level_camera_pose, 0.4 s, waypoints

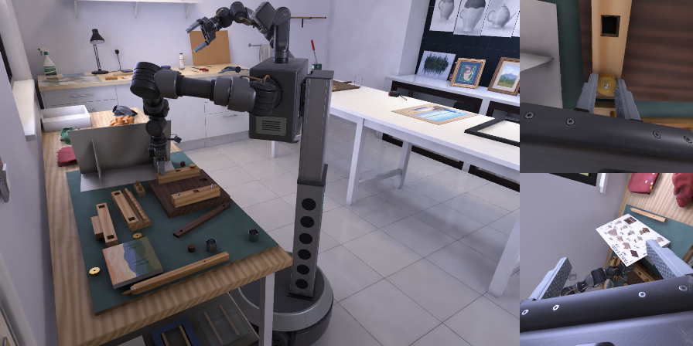R -333 145 1808, -73 50 -46, 16 78 61, 110. L -417 646 1348, 0 100 0, 36 0 -93, 25. Base. Camera 736, 1 43 90, 100 -1 0
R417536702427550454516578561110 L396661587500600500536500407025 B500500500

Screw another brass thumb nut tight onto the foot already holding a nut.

L396662587500600500541500409035
